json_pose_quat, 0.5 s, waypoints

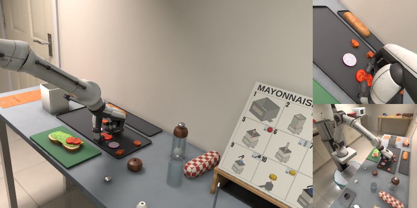R 666 224 0, 0 0 -100, 92 39 0, 10, tips 24 44 153, 25 89 154, 9 62 93, -14 58 83, -30 58 75. Base. Camera 176 -710 632, 57 72 -40, 80 -59 8
{"arm": {"position": [0.666, 0.224, 0.000], "rotation": [0.001, 0.553, 0.833, -0.002], "gripper": 0.010, "thumb": [0.024, 0.044, 0.153], "index": [0.025, 0.089, 0.154], "middle": [0.009, 0.062, 0.093], "ring": [-0.014, 0.058, 0.083], "little": [-0.030, 0.058, 0.075]}, "base": [0.000, 0.000, 0.000]}

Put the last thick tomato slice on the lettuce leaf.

{"arm": {"position": [0.662, 0.225, 0.017], "rotation": [0.000, 0.553, 0.833, -0.004], "gripper": 0.009, "thumb": [0.024, 0.045, 0.153], "index": [0.025, 0.088, 0.155], "middle": [0.009, 0.063, 0.092], "ring": [-0.014, 0.059, 0.082], "little": [-0.030, 0.059, 0.074]}}
